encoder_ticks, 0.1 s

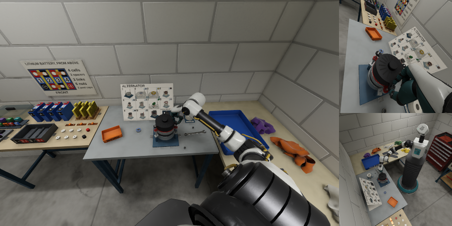R joints 5 51 107 53 -69 1, 465 -418 182, 0 0 -100, 97 23 0, 7, tips 15 31 124, 16 62 126, 7 44 66, -10 41 59, -22 41 53. Torso joints 443. Base. Head -37 41. Camera 57 -57 733, 60 -45 -66, -60 -80 0
2110,2634,3269,2655,1264,2059,7,15,31,124,16,62,126,7,44,66,-10,41,59,-22,41,53,443,0,0,2048,1626,2519

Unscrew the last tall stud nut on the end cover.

2118,2521,3312,2373,1158,2345,6,15,31,124,16,61,126,7,45,66,-10,41,58,-22,40,53,442,0,0,2048,1626,2518
